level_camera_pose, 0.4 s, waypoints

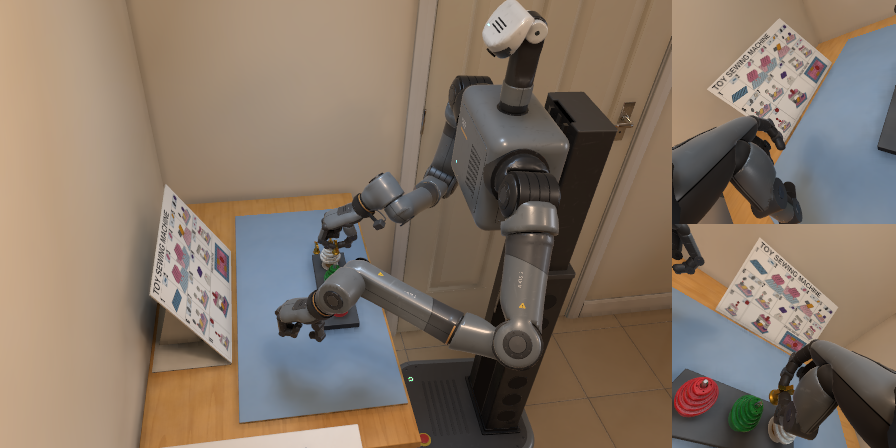R 14 1015 1167, -7 100 2, -99 -7 8, 0, tips 17 34 108, 24 52 109, 6 45 65, -13 42 58. L -65 1031 884, 0 100 0, 93 0 -37, 29, tips 17 -15 108, 27 -77 109, 6 -44 74, -13 -40 67. Base. Camera 1181, 1 63 78, 100 -2 0
R503754542493600502401493508000t500500500i500500500m500500500r500500500 L484758471500600500593500463029t500500500i500500500m500500500r500500500 B500500500

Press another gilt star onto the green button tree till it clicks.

R504760541493600501401493508001t501503498i500497498 Li500501500r500500499 B499500500
